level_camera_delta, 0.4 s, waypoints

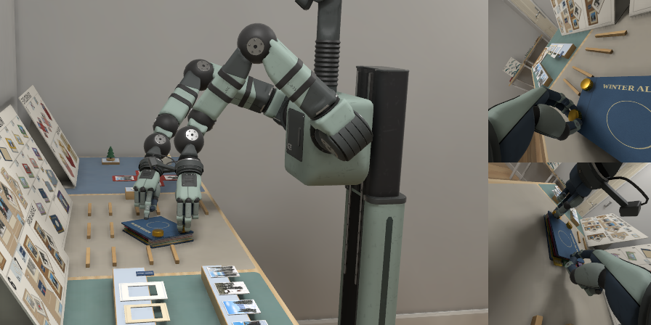R -221 455 1583, -3 98 -20, -13 -20 -97, 0, tips 28 66 79, 24 95 101, 5 34 54, -8 31 49. L -121 433 1439, -1 100 1, -13 -1 99, 11, tips 13 -30 103, 20 -54 105, 4 -53 104, -8 -34 53. Base. Camera 469, 1 19 98, 100 -3 0

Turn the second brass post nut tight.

R500508501503500500500t499501500i500495502m500500500r500500500 L499500499499578501489t501488496i499508498m500508497r500500497 B500500500
